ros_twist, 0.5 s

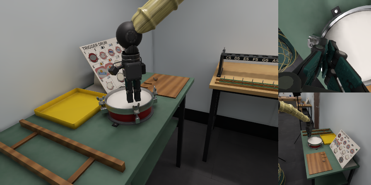R 778 -27 113, 1 0 -100, 66 -75 0, 3. Base. Camera 491 482 417, 41 -80 -44, -90 -43 -6

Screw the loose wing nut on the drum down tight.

twist: {linear: {x: -0.032, y: 0.035, z: 0.004}, angular: {x: 0.00, y: 0.00, z: 0.00}}
gripper: {position: 0.034}
cmd_vel: {linear: {x: 0.000, y: 0.000}, angular: {z: 0.000}}
